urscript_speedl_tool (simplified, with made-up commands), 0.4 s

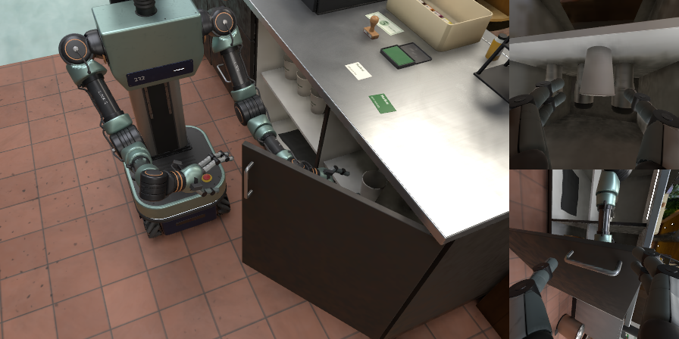R -81 1004 833, 73 43 54, 30 -90 32, 109, tips 0 -64 145, 12 63 147, -12 63 147. L 360 1174 932, 90 43 12, -13 1 99, 87, tips 0 53 145, 12 -51 147, -12 -50 147. Camera 1758, 2 76 65, 100 -2 0

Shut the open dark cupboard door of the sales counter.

right: speedl(in_tool([0.074, -0.032, -0.038, -0.09, -0.07, -0.08]), a=5)
right: rq_move(33)
right: set_thumb([0.000, 0.000, 0.000])
right: set_index([0.000, 0.000, 0.000])
right: set_middle([0.000, 0.000, 0.000])
left: speedl(in_tool([-0.154, -0.061, -0.126, 0.15, 0.25, -0.09]), a=5)
left: rq_move(90)
left: set_thumb([0.000, -0.009, 0.000])
left: set_index([0.000, 0.013, 0.000])
left: set_middle([0.000, 0.000, 0.000])
